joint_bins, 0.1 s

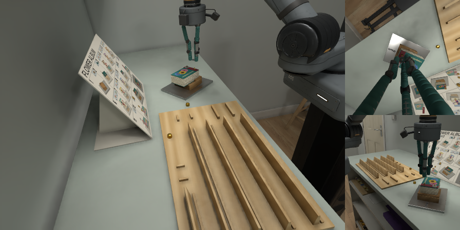R joints -20 85 38 74 -23 81 -101, 392 -339 136, 0 1 -100, -23 97 1, 19. Torso joints 747. Camera 606 514 461, -9 -81 -58, -98 17 -9

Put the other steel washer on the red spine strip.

127 129 129 128 129 125 130 0 128
